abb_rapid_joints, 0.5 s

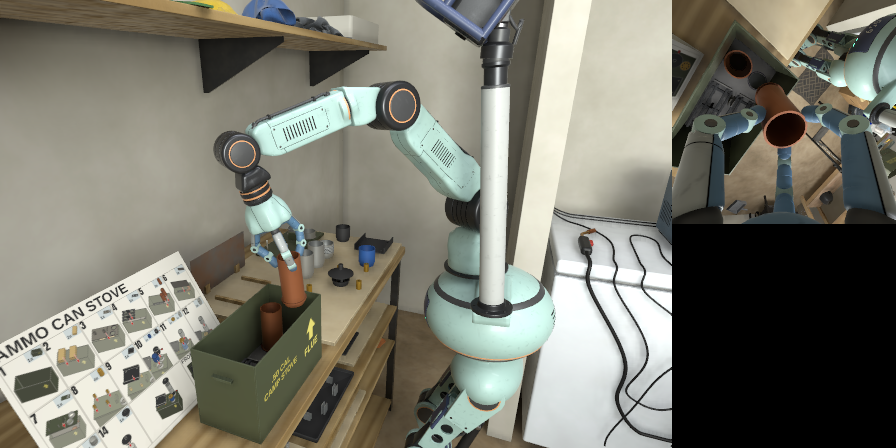R joints -49 36 68 -3 93 -139, 331 387 288, -25 -25 -93, -95 -13 29, 45, tips 0 -31 146, 27 15 146, -25 15 146. Torso joints 303. Base. Camera -66 1107 659, 35 -87 -34, -93 -37 0
MoveAbsJ [-49.2,36.1,68.0,-2.6,93.1,-139.2], vmax, fine, tool0;
g_MoveTo 45.1;
Set_thumb [0.0,-31.3,146.0];
Set_index [26.7,15.3,145.9];
Set_middle [-25.3,15.3,145.9];
Set_torso [303.0];
Set_base [0.0,0.0,0.0];

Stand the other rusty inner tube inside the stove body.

MoveAbsJ [-48.8,39.7,73.8,-2.8,83.7,-139.1], vmax, fine, tool0;
g_MoveTo 30.6;
Set_thumb [0.0,-19.6,142.2];
Set_index [9.5,8.0,139.7];
Set_middle [-7.7,7.6,138.9];
Set_base [-0.2,0.0,0.0];
